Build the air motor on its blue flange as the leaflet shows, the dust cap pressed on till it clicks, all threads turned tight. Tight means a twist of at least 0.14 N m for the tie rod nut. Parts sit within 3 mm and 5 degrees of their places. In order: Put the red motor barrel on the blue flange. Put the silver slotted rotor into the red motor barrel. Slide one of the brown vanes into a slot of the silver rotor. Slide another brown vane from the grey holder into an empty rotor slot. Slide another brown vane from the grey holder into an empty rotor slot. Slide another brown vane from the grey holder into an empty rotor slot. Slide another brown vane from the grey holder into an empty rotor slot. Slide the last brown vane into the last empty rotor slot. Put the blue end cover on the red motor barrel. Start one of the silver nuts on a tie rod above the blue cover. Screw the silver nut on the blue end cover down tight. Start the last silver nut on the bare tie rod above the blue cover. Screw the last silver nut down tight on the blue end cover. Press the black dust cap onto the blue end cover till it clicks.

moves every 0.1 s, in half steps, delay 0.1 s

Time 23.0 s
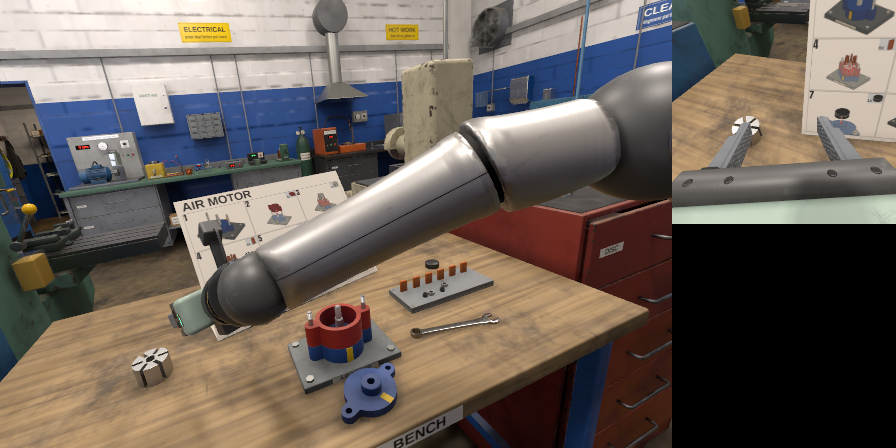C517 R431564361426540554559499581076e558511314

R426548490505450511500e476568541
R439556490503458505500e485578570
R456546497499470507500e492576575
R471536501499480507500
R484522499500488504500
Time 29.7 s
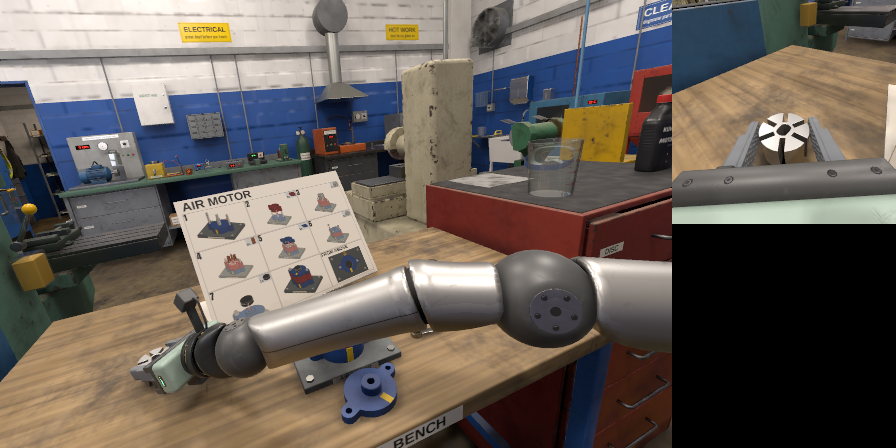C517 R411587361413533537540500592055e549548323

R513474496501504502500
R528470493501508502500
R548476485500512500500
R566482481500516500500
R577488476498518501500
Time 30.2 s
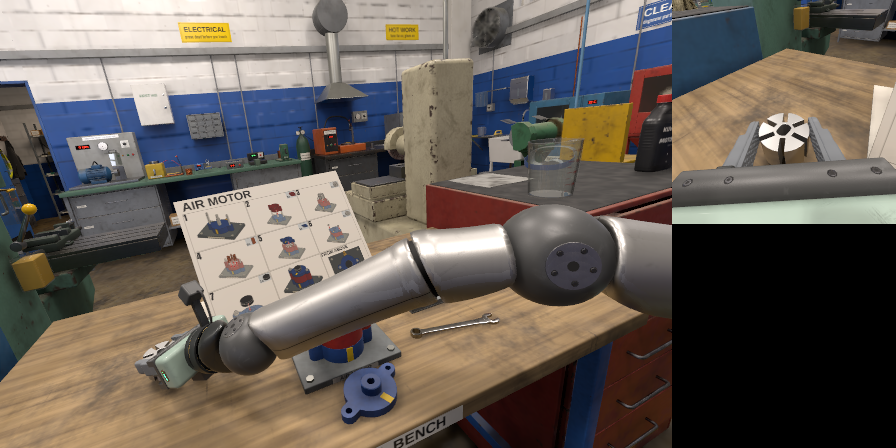C517 R419582359416533544546500589055e553527322

R574494475500518500500e525424483
R560502482500514500500e515450481
R540508487500510500500
R522514496
R507512496
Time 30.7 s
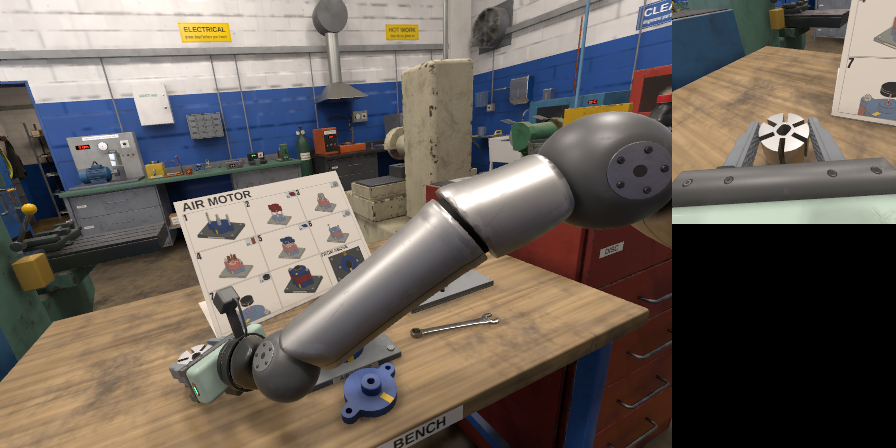C517 R435583354422533554557500582055e557514319

hold
hold
hold
hold
R500498500501502502500
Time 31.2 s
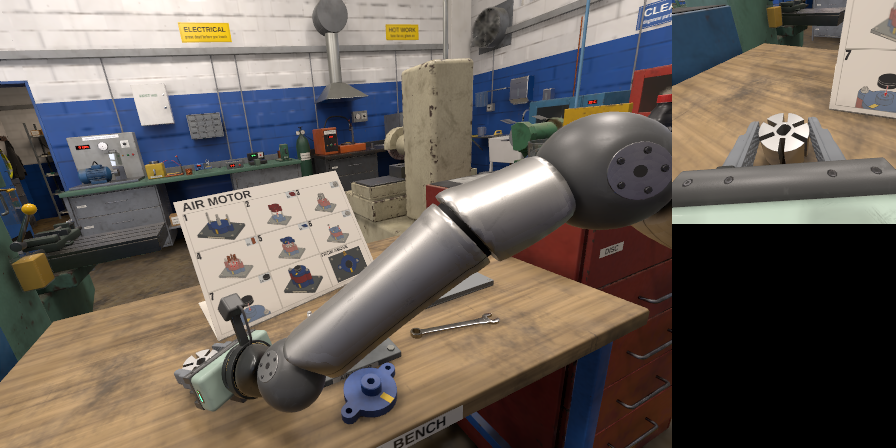C517 R435584354422533554557500582055e557515319

R502500499
R502502499
R500504500502500499500
R500508500
R500510500
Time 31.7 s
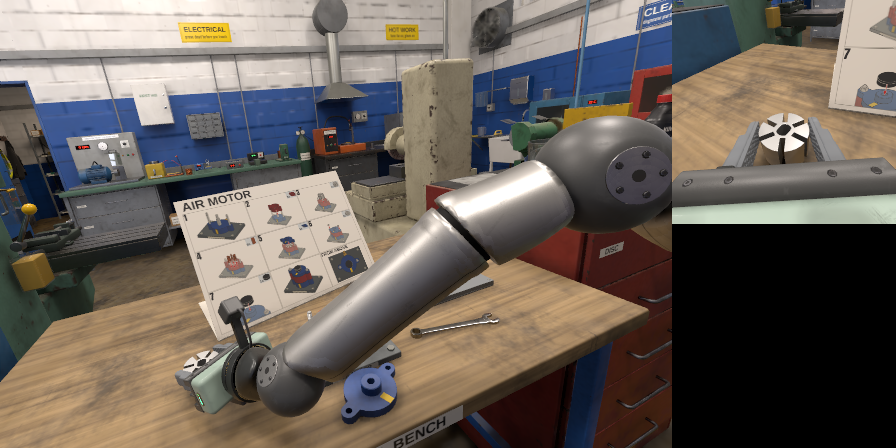C517 R435586354423533555557499582055e556516318

R503510501
R502506499
hold
hold
R500502500500500500510
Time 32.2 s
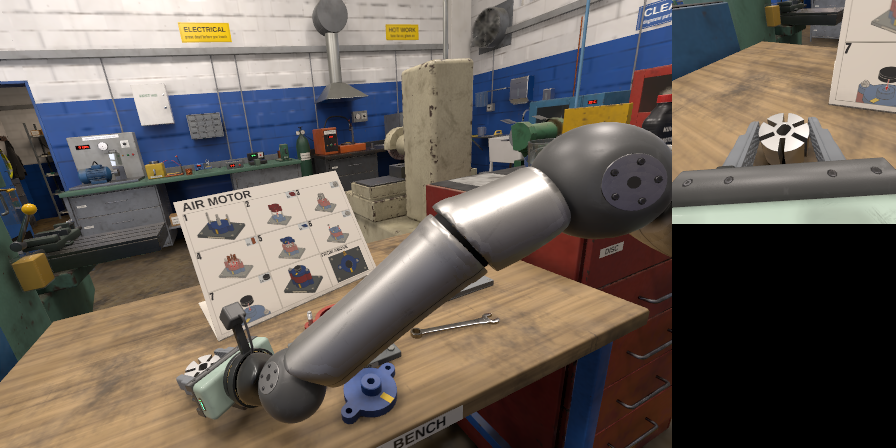C517 R436587354423532555558499582055e556517319

R500502500500500500508
hold
hold
R502498499
R506490495
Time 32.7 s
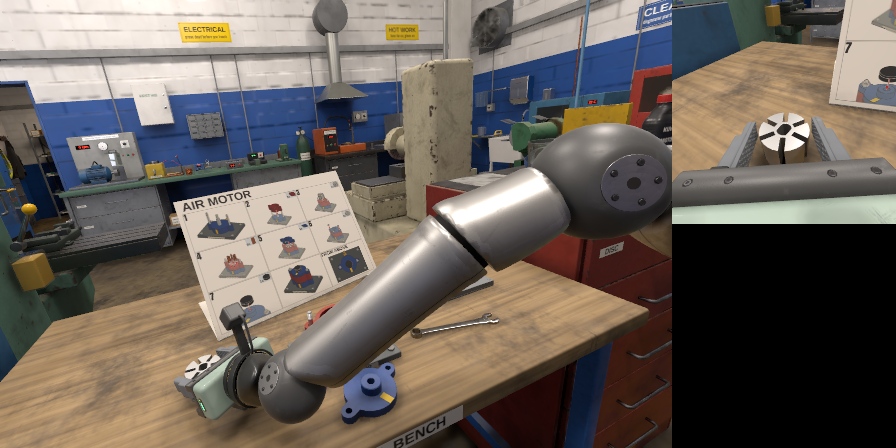C517 R436587354423532555558499582063e556517319

R513480491
R518470487
R521466488499496498500
R517470489498492496500
R511476495496486495504
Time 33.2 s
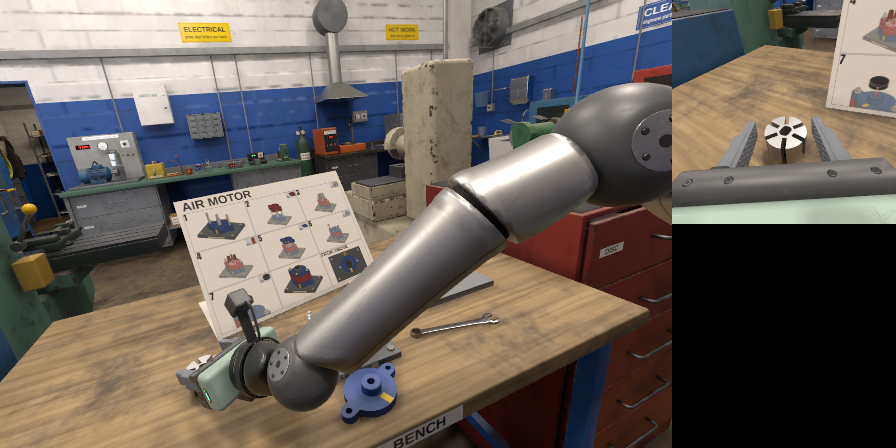C517 R440579351421534552555499584063e561508318

R504486498494478492500
R500490504495472489503
R497496504494468487500
R499496503494468487503
R500496504496470487500
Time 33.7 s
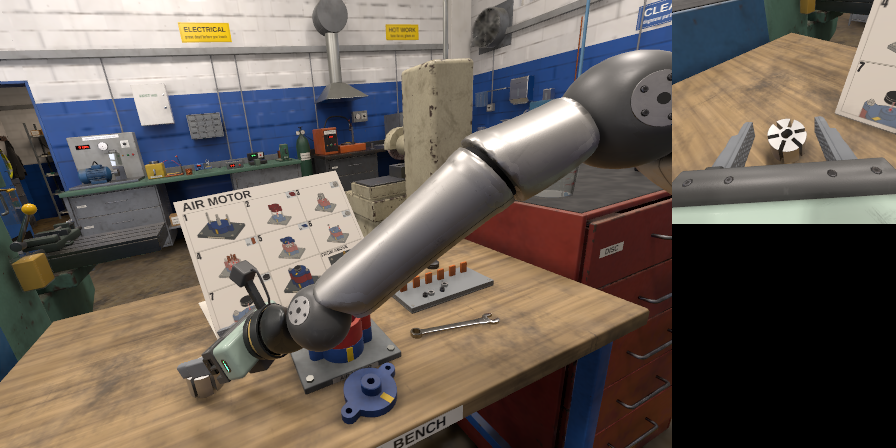C517 R440577351415544529532500595073e567503328

R500494504497470488500
R500494504497468488500
R501498506498470487500
R499502503499474489500
R501508502498480492503
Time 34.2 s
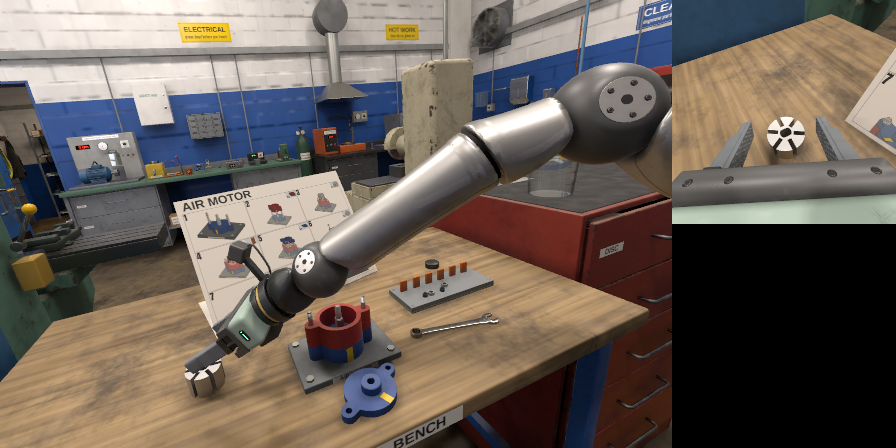C517 R440576352416554504505499600073e571505339

R502512504499488494500
R500512500499494498500
R498504501500496500500
hold
R499500498
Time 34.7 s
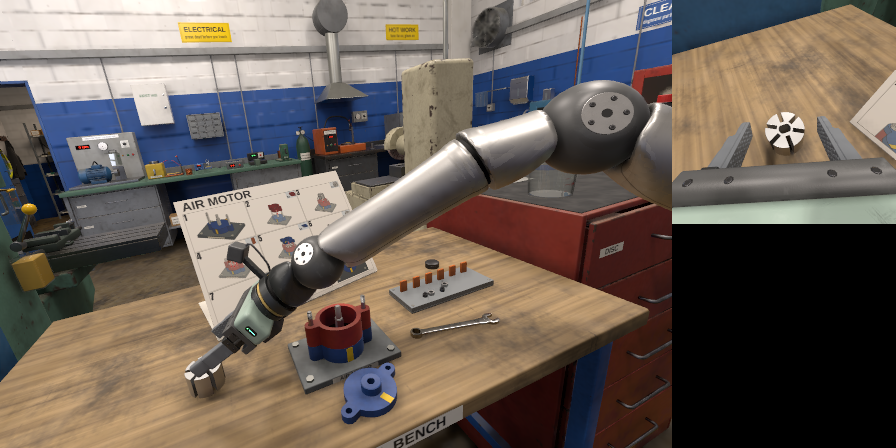C517 R441578353417556498498500600076e571508342

hold
hold
hold
R496510500
R489518501
R484526499500502500500
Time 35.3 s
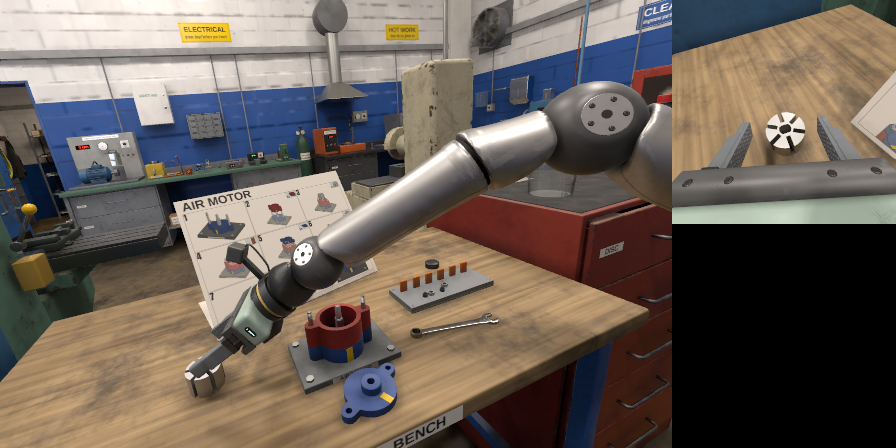C517 R439580352418557498498500600076e569509342

R482526500
R485524501
R489514501
R496506500
R498502501
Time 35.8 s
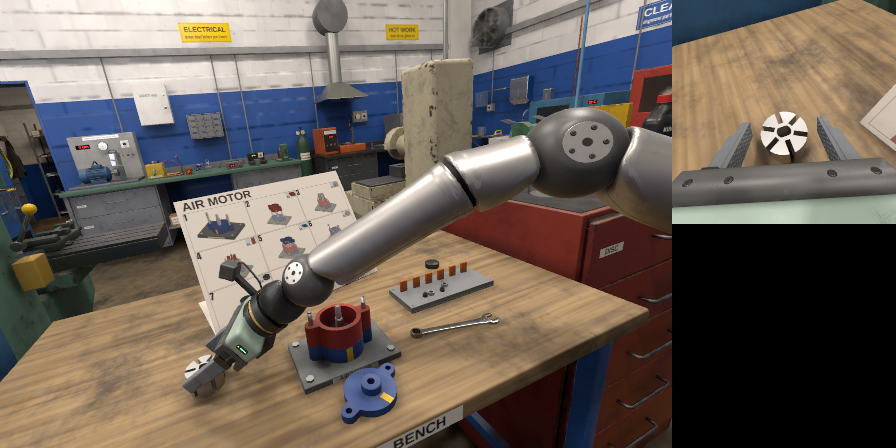C517 R436585352417556499499500600076e566514341

hold
R500500500500500500460
R500500500500500500460
R500500500500500500460
R500500500500500500490
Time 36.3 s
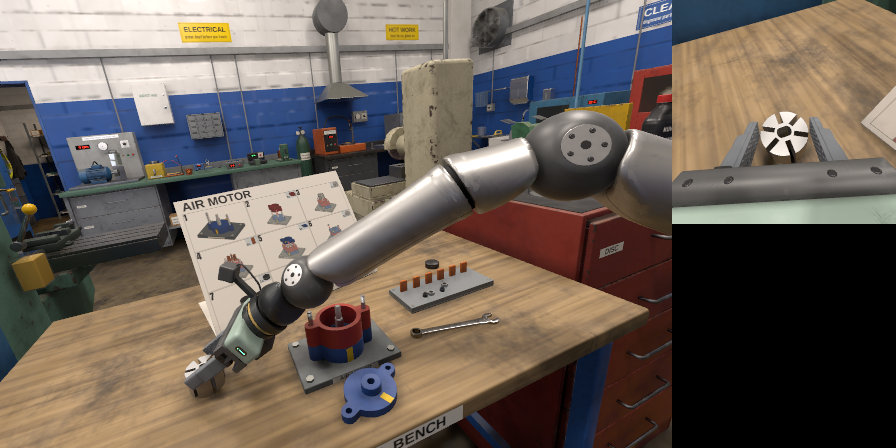C517 R436585352417556499499500600055e566515341

R500498500500500500490
R502488499500500500490
R504474500
R511450504
R522432505
R534416506500498500500
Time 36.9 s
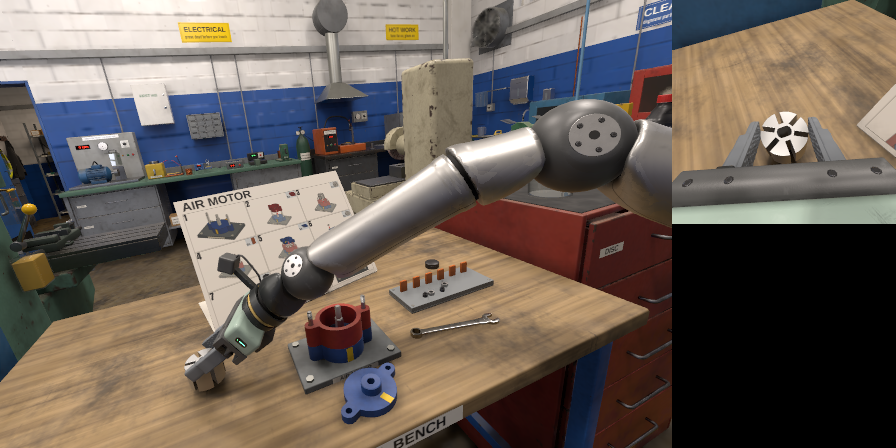C517 R438579353418557499499500600055e569508339

R544412507
R557422512500498500500
R569438513
R584460517499496503500
R595482516501494502500e592464555
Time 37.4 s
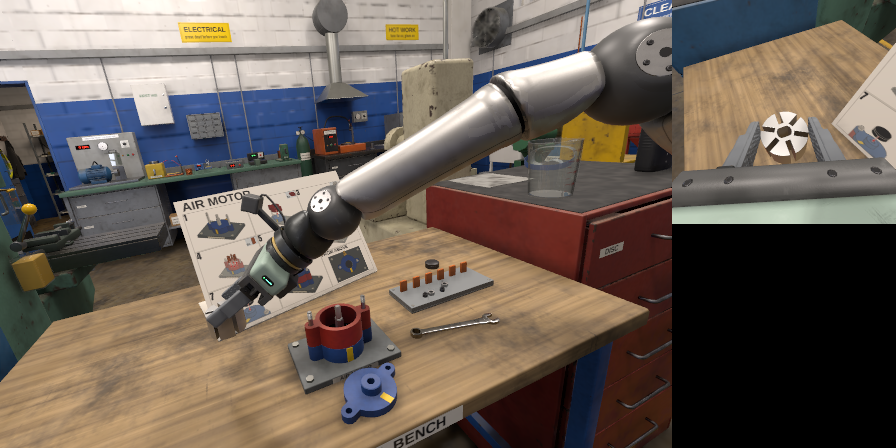C517 R453559355418557498497500600055e586491342

R602492521500496500500
R603494519500496500500
R604494516498494501500
R598494519
R581496516500496500500
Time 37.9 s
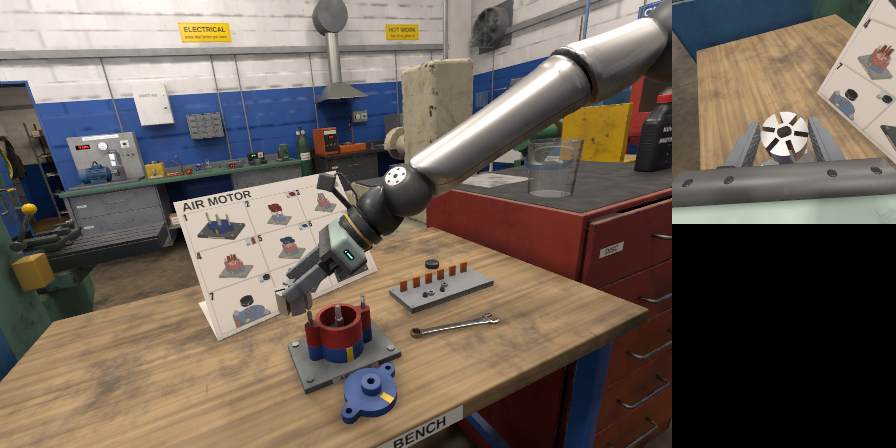C517 R481557361418557494493500600055e612484354

R560502509
R533508504
R515510504
R504508500
hold
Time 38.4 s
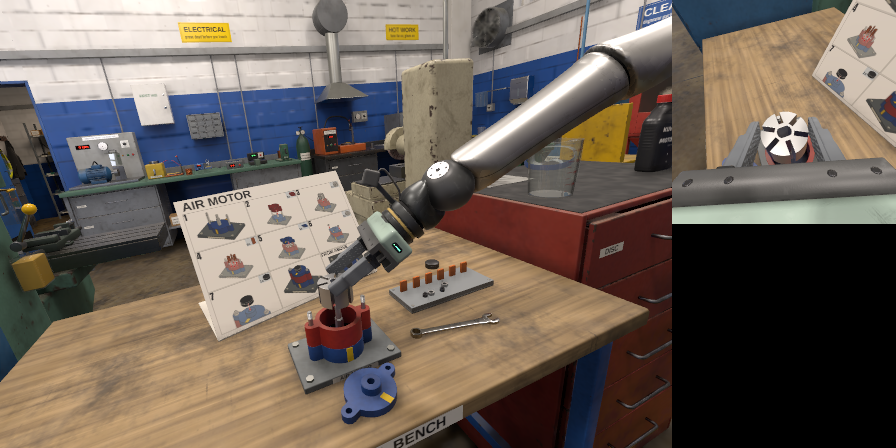C517 R492559363418557493491500600055e620484358

R500498500
hold
hold
R500500500
R498502501499500503500
R499504503
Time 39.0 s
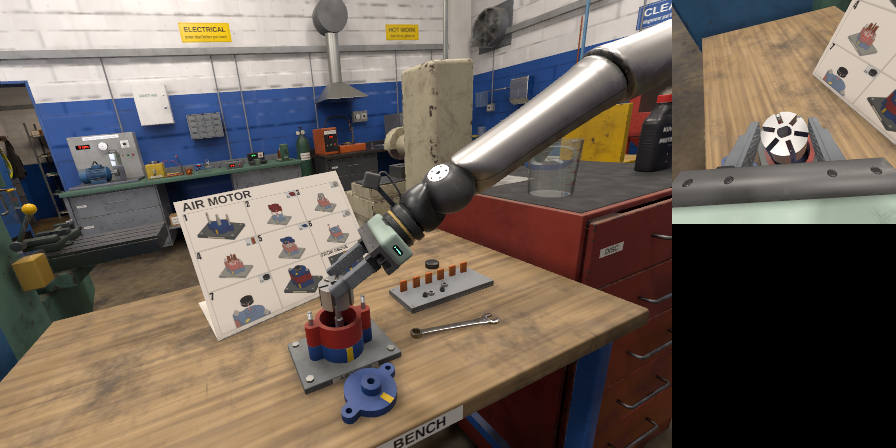C517 R492560363418556493491500600055e620485359

R501508502
R502508499
R500508500
R500508500
R500510500
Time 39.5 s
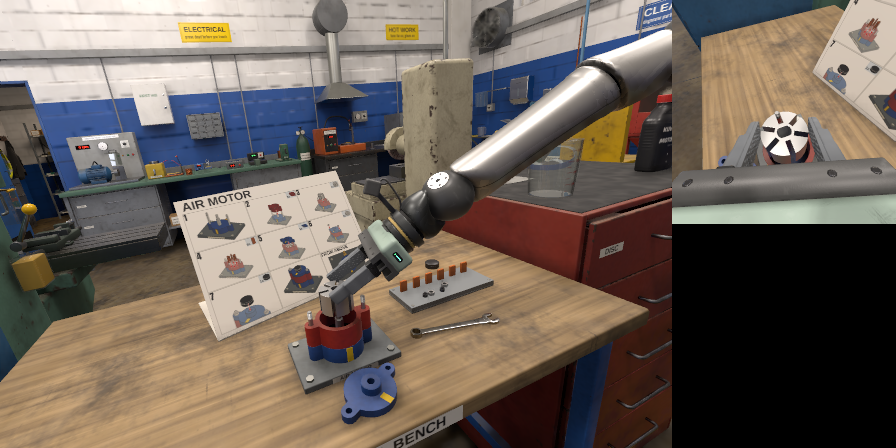C517 R492563363418556493491500600055e620487361

R502510499
R502508499
R500508500
R500510500
R500510500
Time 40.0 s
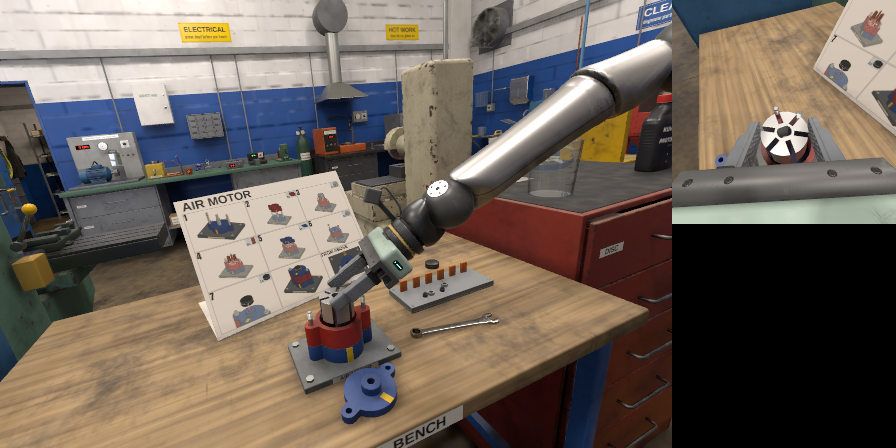C517 R492566363418556493491500600055e619489363

R502508499
R502508499
R500508500
R500510500
R500510500
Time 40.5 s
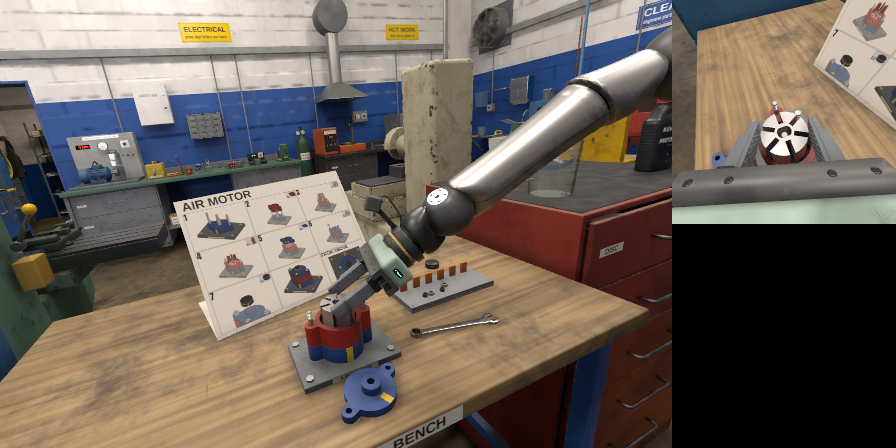C517 R492569363418556493491500600055e619491365

R500510500
R500508500
R500508500
R500508500
R500508500
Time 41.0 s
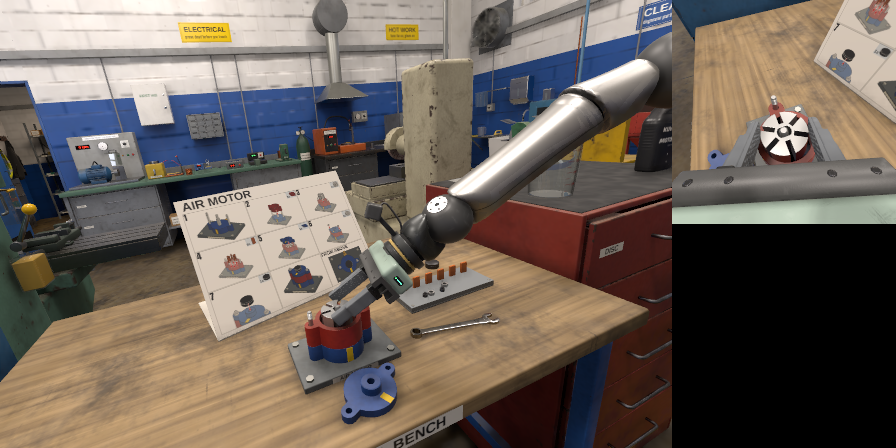C517 R492572363418556493491500600055e619493367

R500506500
hold
hold
hold
R500498500500500500510
R500498500500500500508
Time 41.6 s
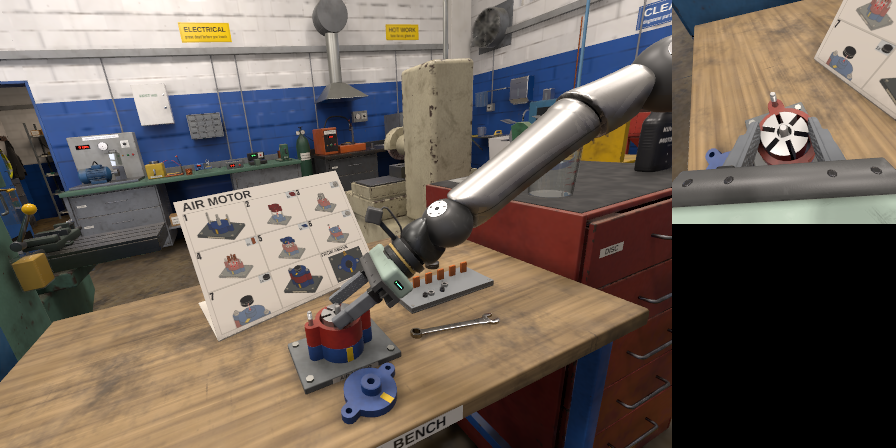C517 R492573363418556493491500600065e618494367

hold
hold
R504496498
R509488500
R517478503
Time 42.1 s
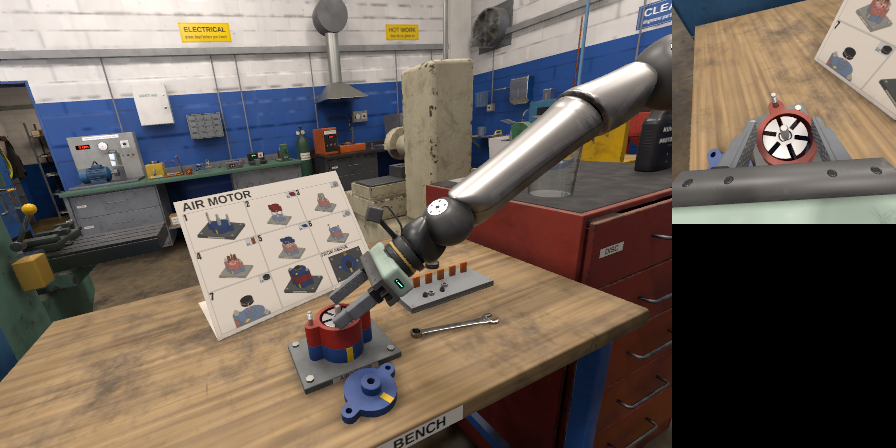C517 R493571363418556493491500600063e619493367

R523470506
R531470514500498500495
R536480524500494500500
R543494543500492500492
R549506559500488500500
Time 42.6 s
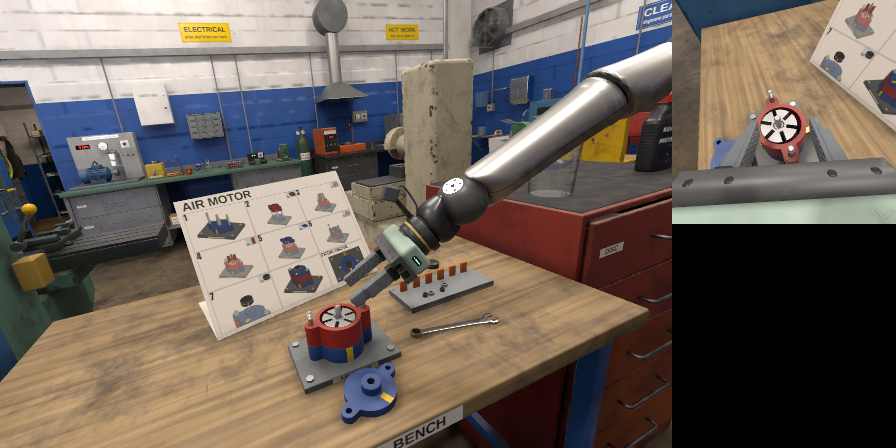C517 R502566369418556490488500599050e629490366

R556514568500486500490e554534538
R557518570500486500500e552538537
R555518571500486500490e544536532
R555520571500486500500e540536527
R558520572502486499493e536536524
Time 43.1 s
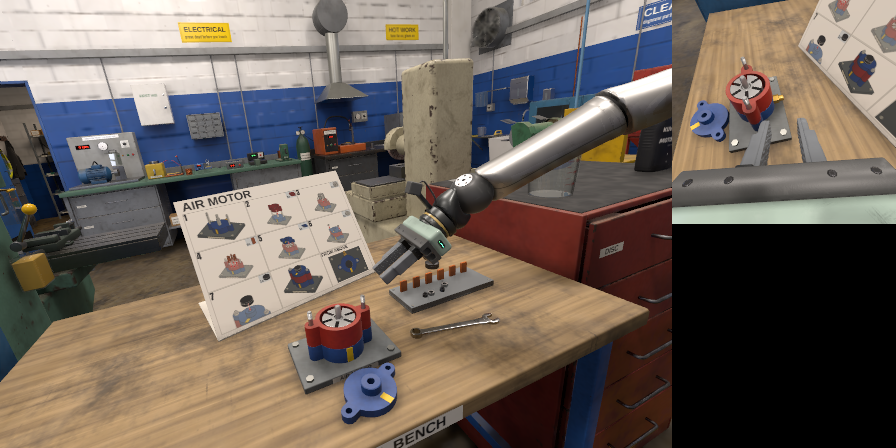C517 R519571390420556478474500596023e642499375

R558518572501486497500e531536523
R552520566499488498500e524536522
R543524557500490500500
R532524542500492500500
R519520526
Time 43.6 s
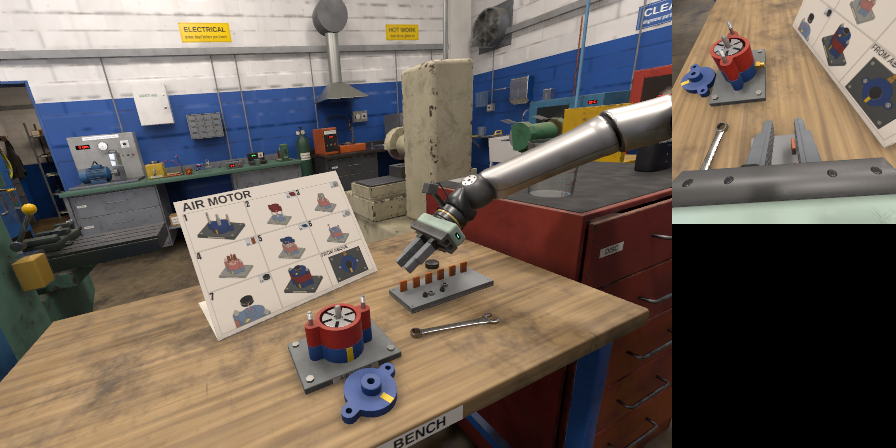C517 R530576405423557471465500594023e649509381

R510514511500498500497
R504506503500498500497
hold
hold
hold
hold
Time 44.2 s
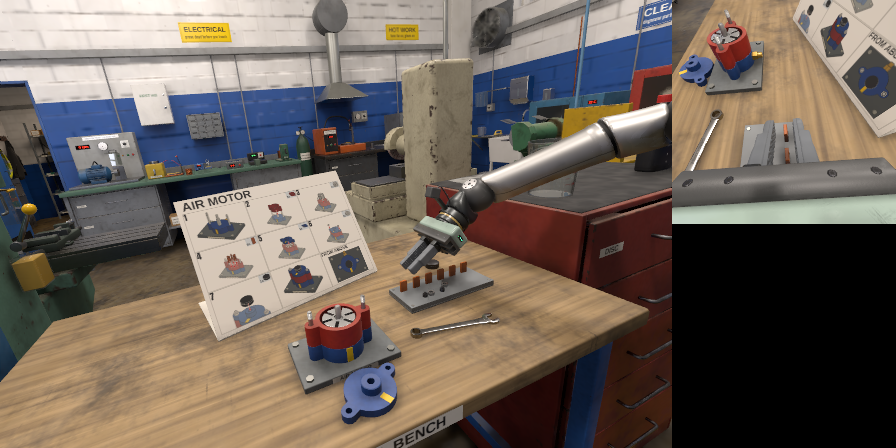C517 R531578406424557470463500593020e649510382

hold
R495508498
R489516496
R485522496
R485524496
R487522495
R491516495
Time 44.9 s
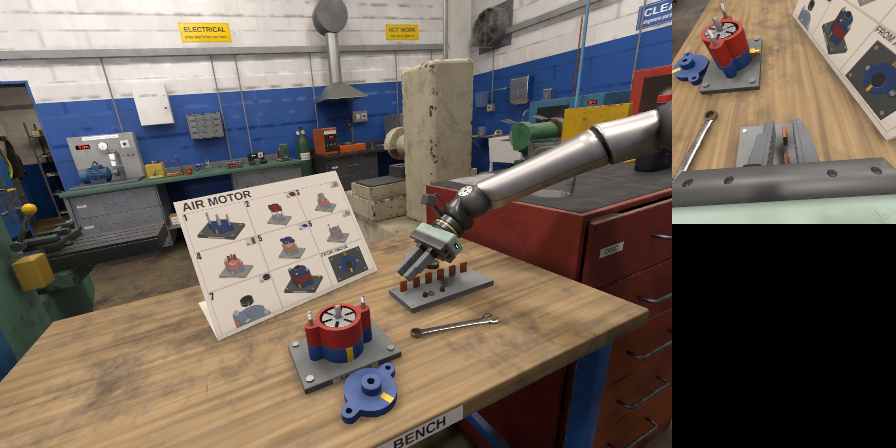C517 R528583405424557470463500593020e646514384

hold
R500502500500500500480
hold
hold
hold
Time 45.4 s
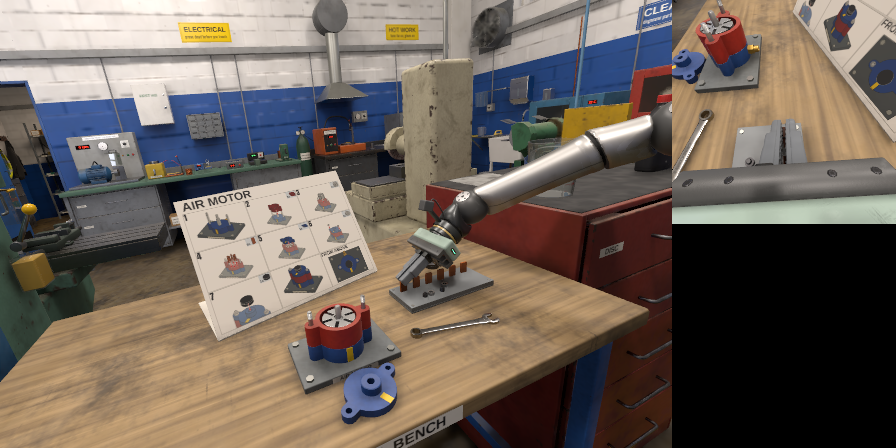C517 R527584405424557470463500593004e645514384

R500498500
R500490500
R499480498
R496464495500502500500
R491450491500506500500
R487436482502512499500
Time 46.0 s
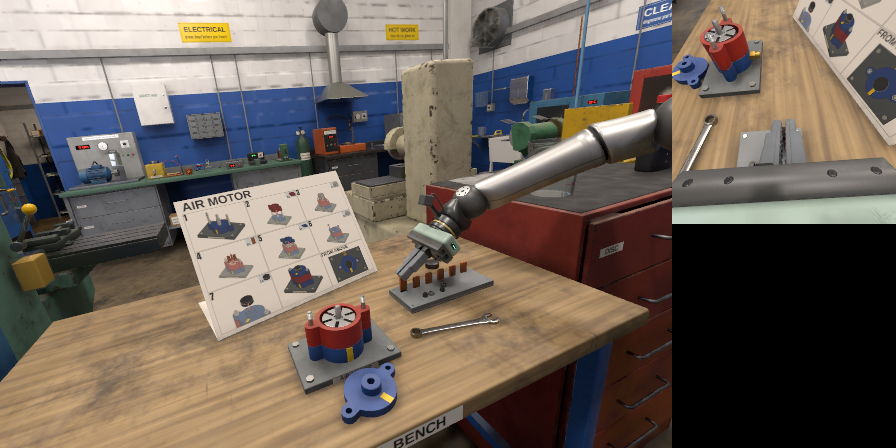C517 R526577404423557471465500594004e645509381

R481426476500518500500e506438462
R475422468500522500500e502434454
R470428461500526500500
R463444451500534500500
R457464443500540500500
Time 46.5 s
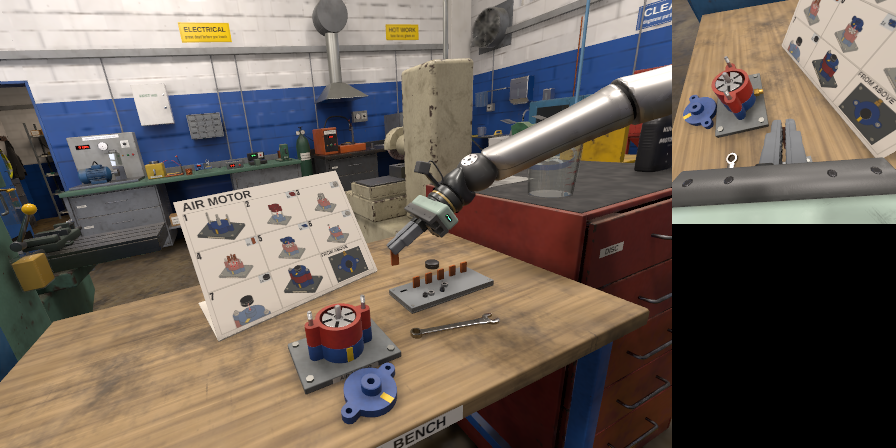C517 R519558394419557490488500599004e644490367

R450484435500544500500
R447496433500548500500
R450500433500548500500
R455500435500544500500
R457502439501544502500e416464405
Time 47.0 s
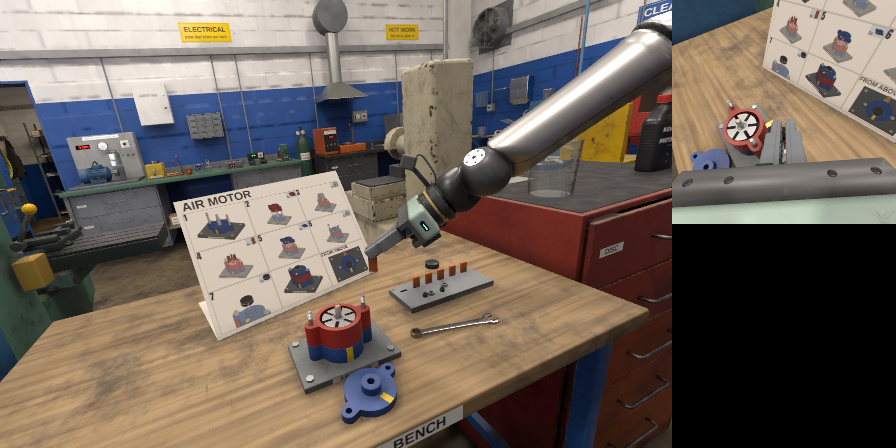C517 R507556377421557522527501596004e625473343

R456504437502546499500e420482423
R461512443501542497500e426496445
R470522452501534497500e439508470
R480528468500522500500
R489532483500510500500
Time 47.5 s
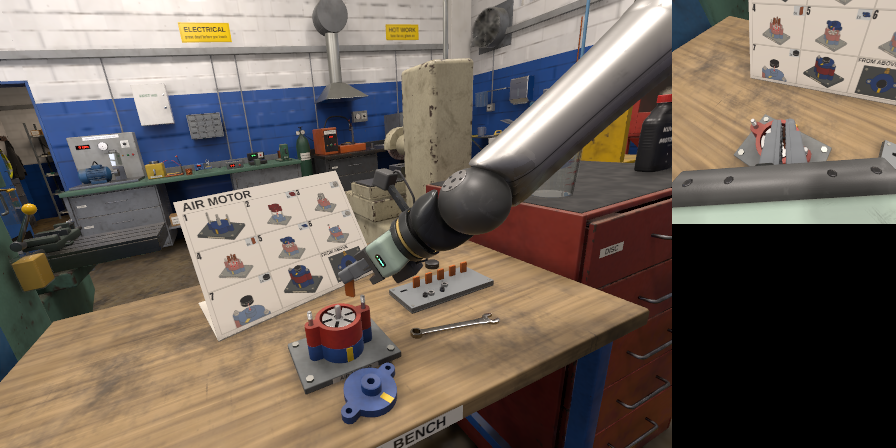C517 R497559363434557549560500580004e607473331

R495528494
R499522498500500500500
R500514500
hold
hold
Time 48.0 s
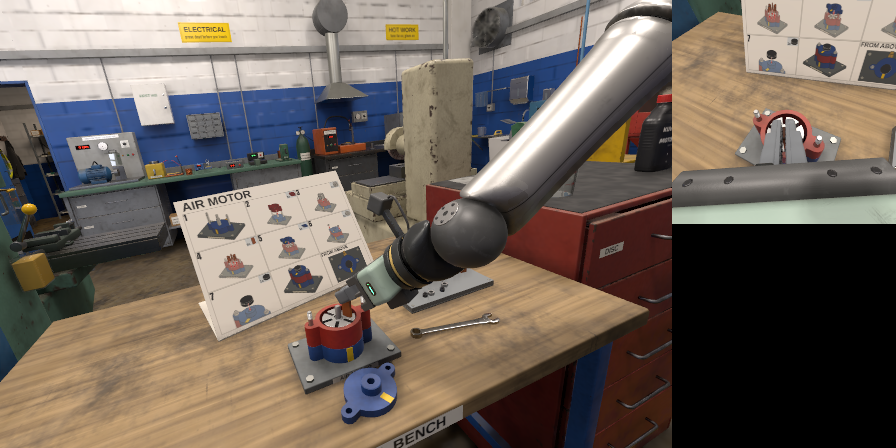C517 R496565361436557551562500578004e604475334

hold
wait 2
R500502500500498500500
R500508500
R500512500
R499512498
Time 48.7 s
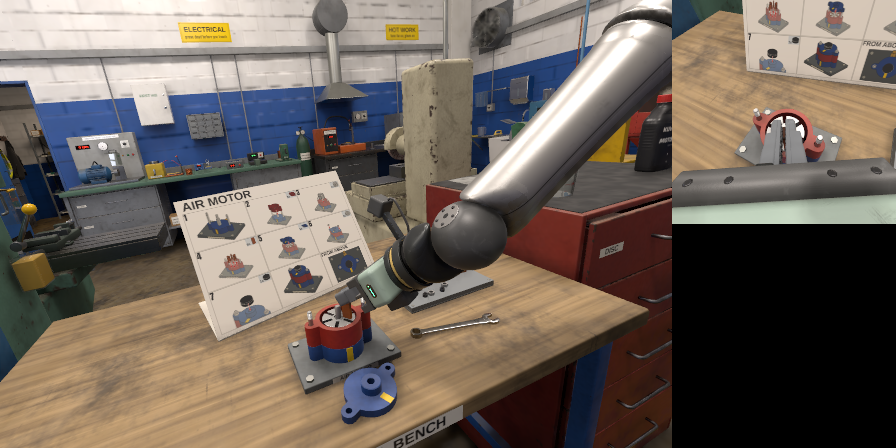C517 R496566361435557550561500579004e604476335

R500510500
R500510500
R500510500
R500512500
R500512500
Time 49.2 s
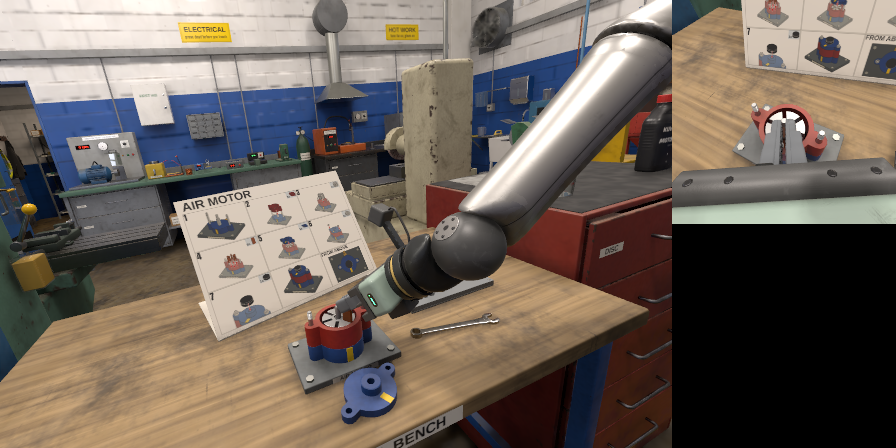C517 R496569361435557550561500579004e602477336

R500512500
R500512500
R500512500
R500510500
hold
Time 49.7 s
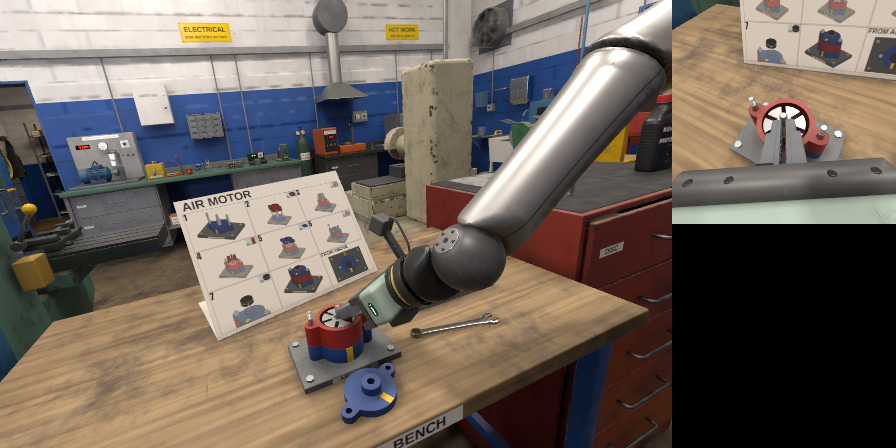C517 R496573361435557550561500579004e601479338

hold
R500500500500500500510
hold
hold
R504494498
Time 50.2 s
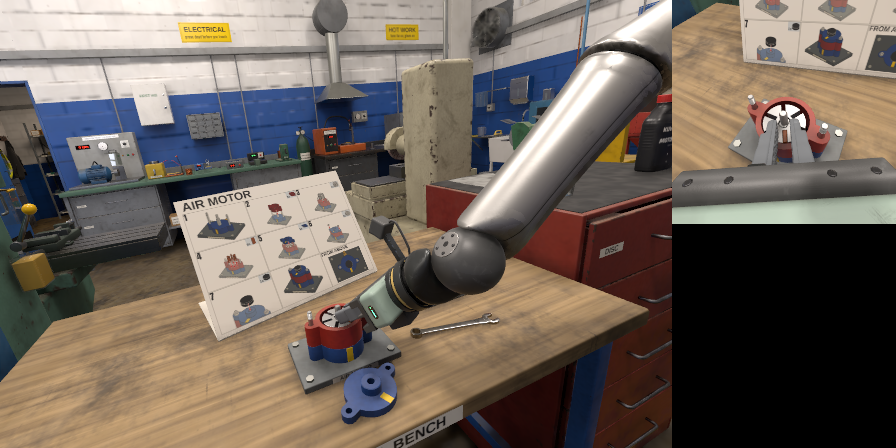C517 R496573361435557550561500579014e601479338

R508486494
R513476491
R519470493500498500500
R526472503498490496500
R535482521497482495503
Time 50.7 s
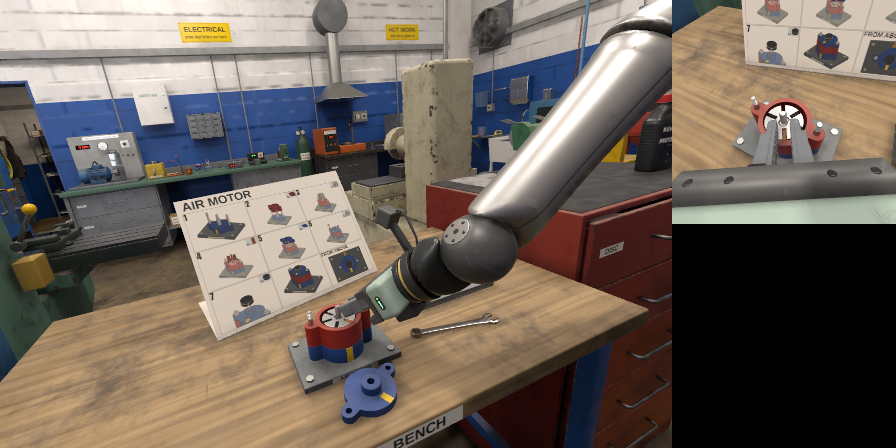C517 R499567360435557549560500580014e607473333

R540496541494474492500
R546508558495466489500
R551514568497460488500
R555516571497458488500
R553516572496458491500
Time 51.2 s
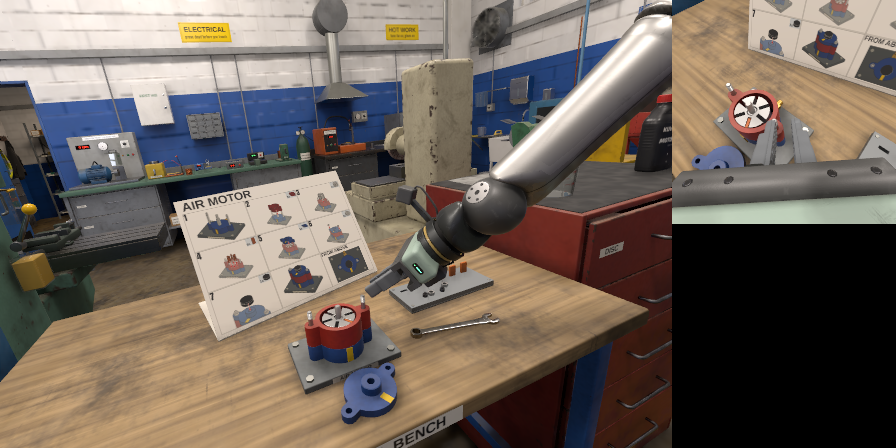C517 R513568376429566523530499595017e623473343

R552516570496460493503
R553514572499460494500
R554514569500458496500
R555516571498458496500
R553514572499458498500
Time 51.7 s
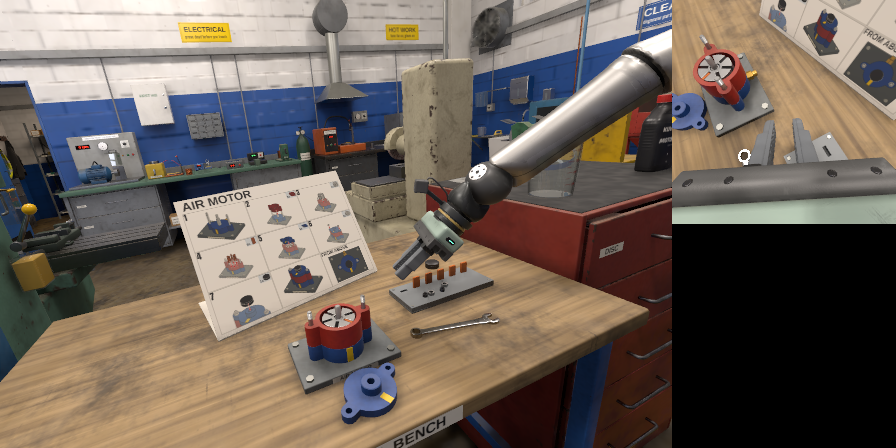C517 R527572393429570497495499600020e639485363

R550516565499462498500
R544520554497468499500
R530520539498476501500
R519520524500486500500
R509514509500494500500
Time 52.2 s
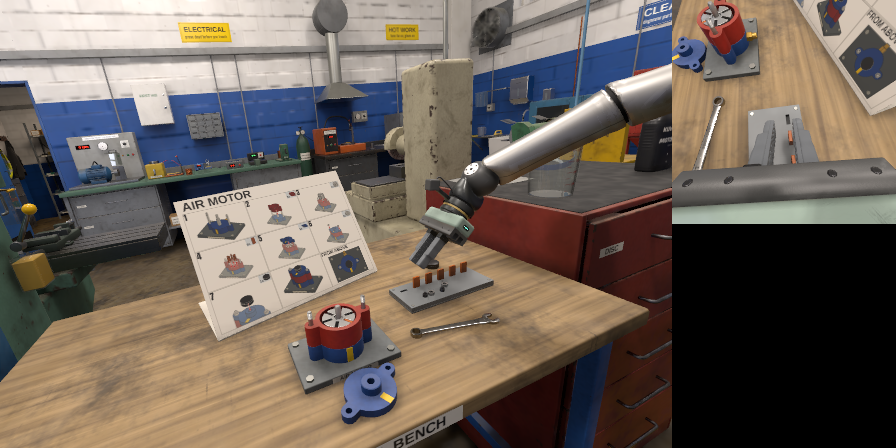C517 R538577408433570475465500594020e642497374

R501504502500498500500
hold
hold
R500502500
R495508498
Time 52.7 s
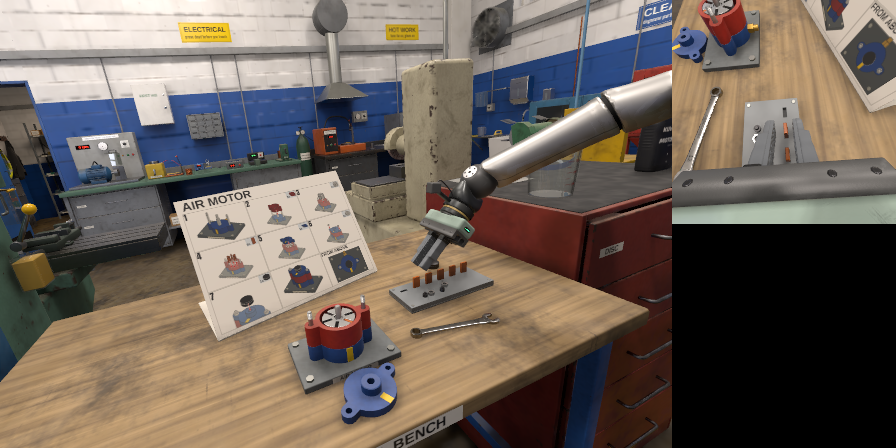C517 R539578409434571474464500593020e642498374

R489516496
R487522495500498500500
R487526495
R489522496
R492514497
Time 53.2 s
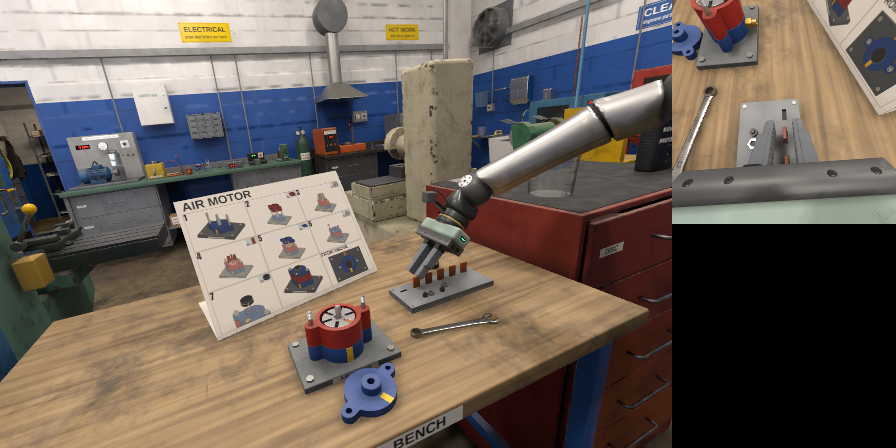C517 R535584408434570474463500593020e640501377

hold
R498502501
R500500500500500500480
hold
hold
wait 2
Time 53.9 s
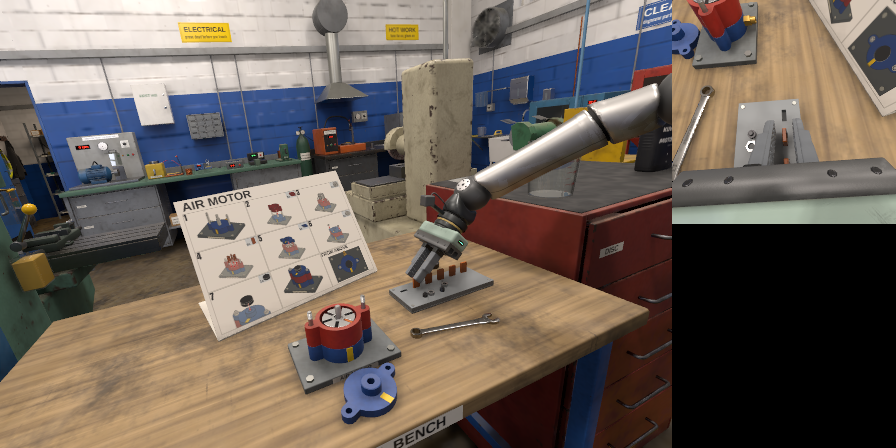C517 R535585408434570474463500593020e639502377

hold
hold
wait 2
R500492500
R499480498
R495464494
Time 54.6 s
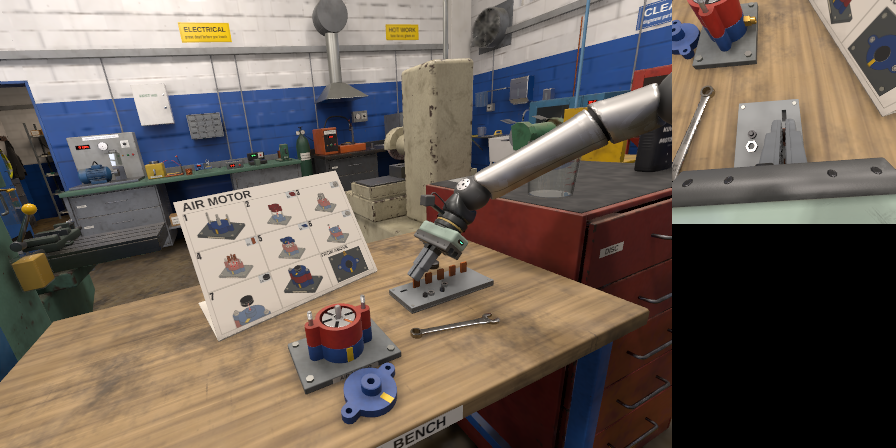C517 R535583408434570474463500593004e639500376

R487450486
R475436477
R466430468
R457436457
R446446449e473472473
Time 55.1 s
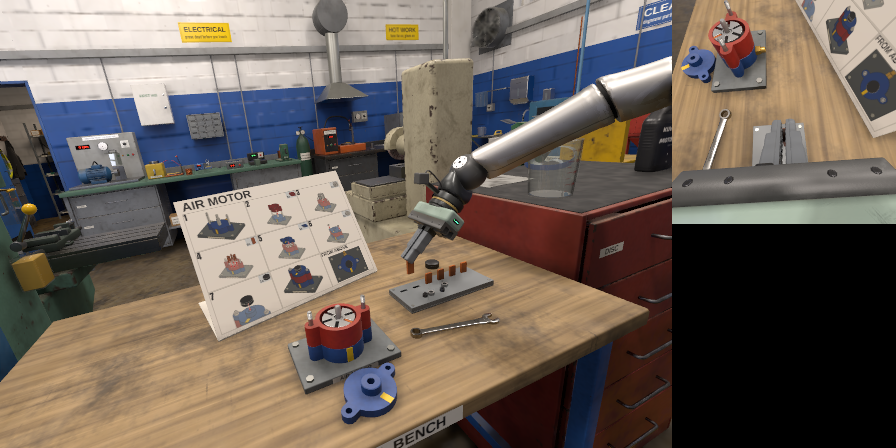C517 R529568402434571474463500593004e635491368

R438466441e470480479
R433482435e462486481
R431494431e455490482
R430498430e454494483
R428498431e452496484
